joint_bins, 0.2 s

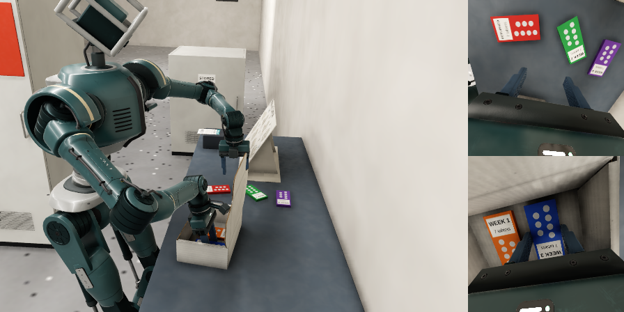R joints 62 24 -100 104 -136 76 -93, 397 -50 22, 26 0 -97, 5 -100 1, 55. L joints 61 61 -76 119 -112 88 -26, 391 268 131, 5 7 -100, 99 14 6, 72. Torso joints 445. Base. Camera 679 -975 753, -21 89 -40, 97 25 4

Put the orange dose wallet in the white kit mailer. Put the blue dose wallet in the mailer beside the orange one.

128 128 128 128 128 128 128 167 126 129 136 98 139 122 147 167 128 128 128 128
